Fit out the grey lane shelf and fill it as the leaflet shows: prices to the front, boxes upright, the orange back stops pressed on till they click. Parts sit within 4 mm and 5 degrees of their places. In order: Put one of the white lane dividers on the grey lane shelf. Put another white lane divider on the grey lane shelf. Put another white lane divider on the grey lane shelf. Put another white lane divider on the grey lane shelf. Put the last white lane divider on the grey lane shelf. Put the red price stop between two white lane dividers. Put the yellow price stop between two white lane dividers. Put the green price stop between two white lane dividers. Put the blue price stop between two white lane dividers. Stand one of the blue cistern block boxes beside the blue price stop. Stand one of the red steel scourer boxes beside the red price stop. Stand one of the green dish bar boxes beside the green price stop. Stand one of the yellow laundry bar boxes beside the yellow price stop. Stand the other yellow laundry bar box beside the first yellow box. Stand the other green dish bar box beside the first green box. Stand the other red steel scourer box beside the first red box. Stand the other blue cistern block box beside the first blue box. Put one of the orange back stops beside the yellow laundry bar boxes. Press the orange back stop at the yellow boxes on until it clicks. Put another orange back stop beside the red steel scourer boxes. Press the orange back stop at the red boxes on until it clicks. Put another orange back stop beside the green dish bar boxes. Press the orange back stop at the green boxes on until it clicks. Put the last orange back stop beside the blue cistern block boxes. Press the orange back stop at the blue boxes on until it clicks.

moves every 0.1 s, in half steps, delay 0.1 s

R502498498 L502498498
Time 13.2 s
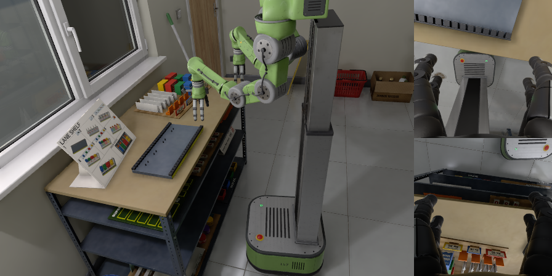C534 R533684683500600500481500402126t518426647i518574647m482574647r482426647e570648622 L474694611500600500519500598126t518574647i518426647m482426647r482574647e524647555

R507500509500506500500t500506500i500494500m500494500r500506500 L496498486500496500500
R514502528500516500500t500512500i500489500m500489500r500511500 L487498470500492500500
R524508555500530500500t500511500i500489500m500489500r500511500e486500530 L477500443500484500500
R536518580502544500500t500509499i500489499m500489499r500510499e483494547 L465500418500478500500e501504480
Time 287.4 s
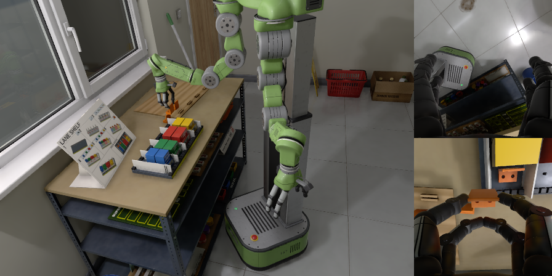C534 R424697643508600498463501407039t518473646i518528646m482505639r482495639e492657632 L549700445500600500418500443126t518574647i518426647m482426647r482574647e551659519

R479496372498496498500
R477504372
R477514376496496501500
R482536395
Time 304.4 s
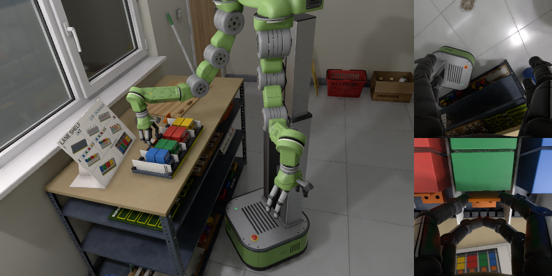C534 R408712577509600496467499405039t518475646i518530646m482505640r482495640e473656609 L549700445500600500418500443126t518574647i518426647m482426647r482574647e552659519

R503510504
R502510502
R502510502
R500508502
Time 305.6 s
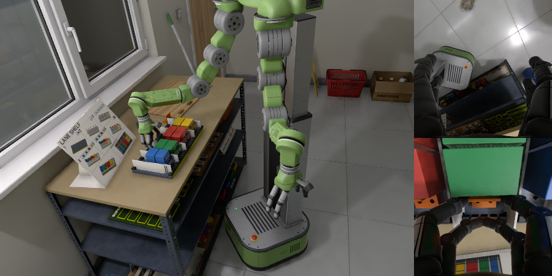C534 R408718578508600497467500406039t518475646i518530646m482505640r482495640e474656609 L549700445500600500418500443126t518574647i518426647m482426647r482574647e552659519

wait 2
Rt500515495i500476493m500491496r500509496
Rt500501500i500499500m500499500r500501500
Rt500499500i500501500m500501500r500499500
Rt500499500i500501500m500501500r500499500
Rt500498500i500501500m500502500r500499500
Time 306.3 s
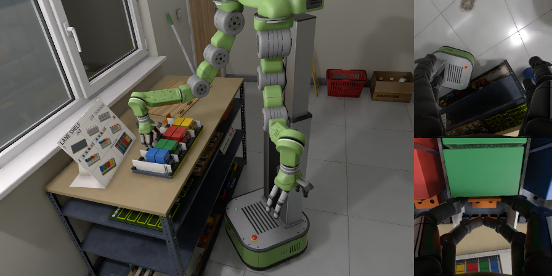C534 R408718578508600497467500406043t518473647i518532647m482507641r482493641e474657609 L549700445500600500418500443126t518574647i518426647m482426647r482574647e552659519

Rt500498500i500501500m500502500r500498500
Rt500491500i500507500m500516503r500484503
Rt500493500i500507500m500521504r500479504
Rt500496500i500505500m500520505r500480505
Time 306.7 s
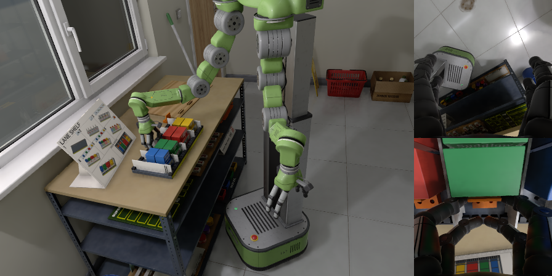C534 R408718578508600497467500406049t518470646i518534647m482511641r482489641e474657609 L549700445500600500418500443126t518574647i518426647m482426647r482574647e552659519

Rt500501500i500500499m500513503r500487503
Ri500497500m500507502r500493502
R500496502i500496500r500496500
R498496502500500502500i500496500m500503500r500497500
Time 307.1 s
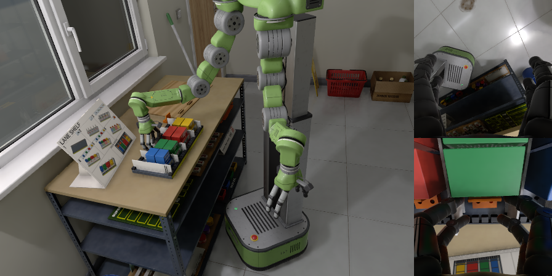C534 R408718578508600497467500406055t518466647i518538646m482531646r482470646e474657609 L549700445500600500418500443126t518574647i518426647m482426647r482574647e552659519

R496496503501500506500i500497500r500498500
R494498503503500508500
R492498503503500510500
R493498505503502510500t500505500i500495500m500494500r500505500
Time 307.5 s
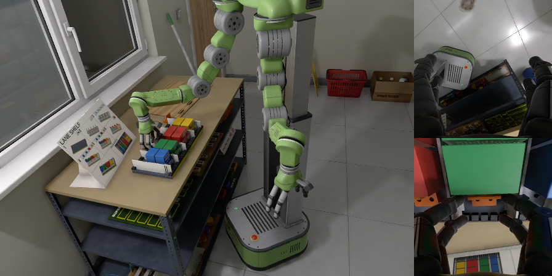C534 R407718578505600498467500406052t518467647i518534646m482533646r482467646e475657609 L549700445500600500418500443126t518574647i518426647m482426647r482574647e552659519

R493500505503502510500t500511500i500490500m500488500r500511500
R492500503503500510500t500512500i500488500m500488500r500512500
R492498503503500510500t500512500i500488500m500488500r500512500
R494500503501500508500t500510500i500488500m500490500r500511500
